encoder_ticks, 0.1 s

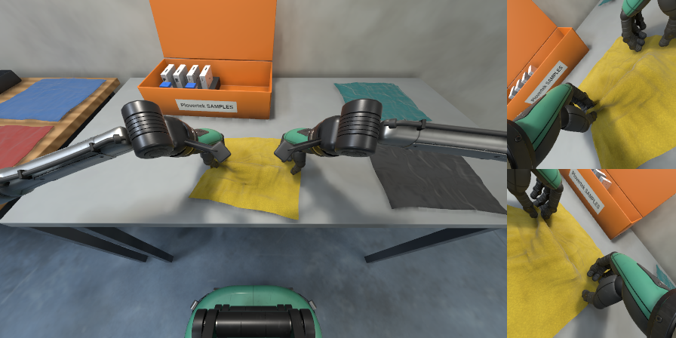R joints 102 58 -93 132 52 -67 62, 474 -97 17, 0 0 -100, 94 34 0, 28, tips 15 26 124, 21 71 125, 4 68 125, -13 68 122, -28 70 109. L joints 72 55 -63 132 46 -77 51, 477 99 14, 0 0 -100, -94 35 0, 0, tips 16 -47 121, 20 -58 125, 4 -54 124, -13 -52 122, -28 -53 109. Torso joints 142. Base. Head 0 38. Camera 196 0 369, 60 0 -80, 0 -100 0
3204,2706,988,3548,2645,1287,2753,28,15,26,124,21,71,125,4,68,125,-13,68,122,-28,70,109,2868,2672,1326,3544,2575,1170,2628,0,16,-47,121,20,-58,125,4,-54,124,-13,-52,122,-28,-53,109,142,0,0,2048,2048,2481

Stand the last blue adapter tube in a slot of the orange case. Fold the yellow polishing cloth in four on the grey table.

3204,2707,989,3557,2640,1282,2760,35,15,22,124,21,72,125,4,72,125,-13,73,122,-28,75,109,2865,2672,1322,3541,2573,1170,2627,0,20,-71,108,20,-41,117,4,-47,121,-13,-52,122,-28,-53,109,142,0,0,2048,2049,2482
